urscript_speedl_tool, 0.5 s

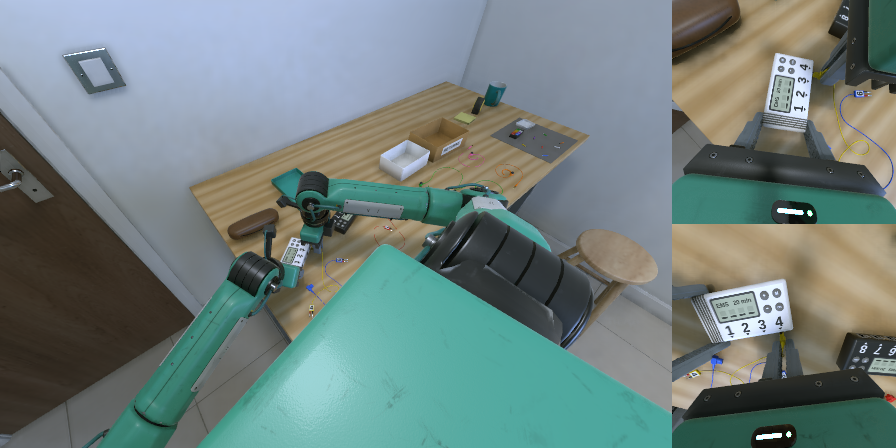R -50 617 457, 1 100 1, 25 -1 97, 7. L -126 623 385, 14 82 56, 97 0 -25, 59. Camera 642, 0 75 66, 100 0 0

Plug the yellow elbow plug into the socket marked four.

speedl(in_tool([0.007, 0.002, 0.001, 0.01, 0.02, 0.02]), a=5) # right
rq_move(254) # right
speedl(in_tool([0.001, 0.000, 0.000, 0.00, 0.00, 0.00]), a=5) # left
rq_move(140) # left
